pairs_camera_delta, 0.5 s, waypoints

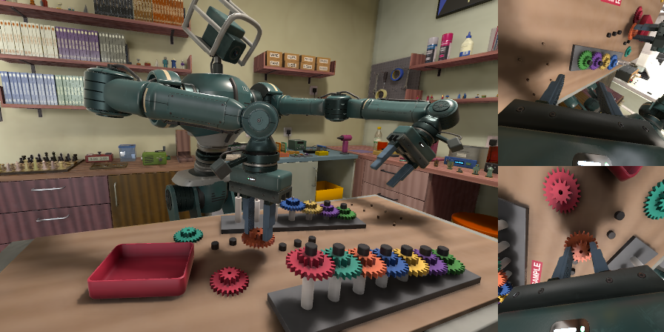R 18 123 463, -1 98 21, -79 -14 60, 32. L 354 21 629, -68 73 6, -72 -66 -21, 60. Base. Camera 278, 2 -98 -20

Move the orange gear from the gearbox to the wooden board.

R: position x=-4 y=+19 z=-10 rotation rx=-0.1 ry=+0.1 rz=+0.0 grip=-32 | L: position x=+0 y=+0 z=+0 rotation rx=-0.1 ry=+0.1 rz=-0.5 | base forward=-1 left=+0 turn_left=+0.0
